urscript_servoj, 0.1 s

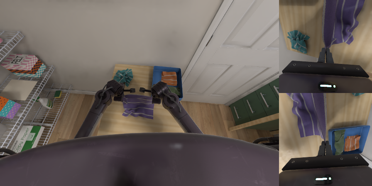R joints -2 14 -26 106 -7 -83 -47, 454 -120 927, 30 -4 -95, 94 -13 30, 2. L joints 2 8 -21 97 -20 -77 -56, 486 102 909, 30 -5 -95, -94 13 -30, 4. Torso joints 896. Base. Camera 120 -3 1589, 49 -2 -87, -4 -100 0
servoj([-0.0392, 0.2400, -0.4558, 1.8420, -0.1185, -1.4473, -0.8135]) # right
rq_move(250) # right
servoj([0.0275, 0.1434, -0.3581, 1.6903, -0.3408, -1.3478, -0.9830]) # left
rq_move(247) # left
set_torso([0.896])
set_base([0.000, 0.000, 0.0000])

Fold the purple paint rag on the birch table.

servoj([0.0056, 0.2021, -0.4305, 1.7438, -0.1362, -1.4193, -0.8357]) # right
rq_move(255) # right
servoj([0.0931, 0.1219, -0.3618, 1.5771, -0.3403, -1.3253, -0.9919]) # left
rq_move(244) # left
set_base([0.000, 0.000, 0.0003])
